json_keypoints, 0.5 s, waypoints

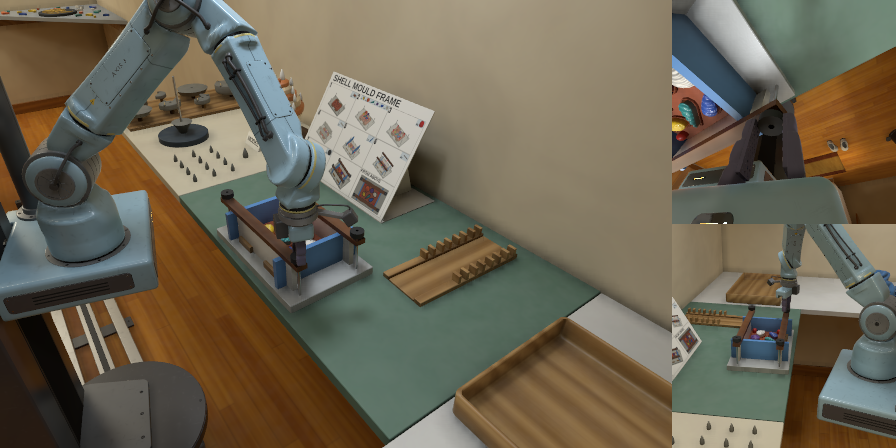R 450 -278 124, 0 1 -100, -7 -100 -1, 28. Base. Camera 265 -961 657, 29 78 -55, 94 -35 0
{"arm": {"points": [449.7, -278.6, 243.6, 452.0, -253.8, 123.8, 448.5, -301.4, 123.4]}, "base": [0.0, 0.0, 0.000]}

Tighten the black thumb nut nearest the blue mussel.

{"arm": {"points": [449.2, -278.5, 243.6, 453.0, -248.7, 123.9, 446.9, -306.3, 123.4]}}
